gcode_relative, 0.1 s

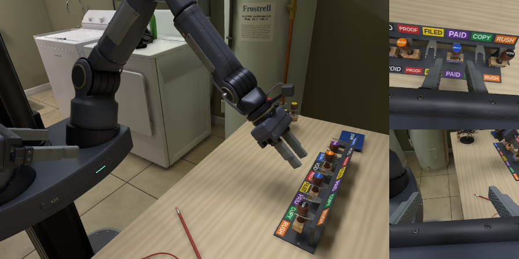R 294 -79 267, 12 88 -45, 99 -11 5, 110. L 648 281 127, 72 -2 -69, -4 -100 0, 36. Camera 745 -271 512, -50 71 -49, 83 55 -6

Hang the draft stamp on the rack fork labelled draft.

T2 G91 G1 X8.5 Y-0.9 Z-6.8
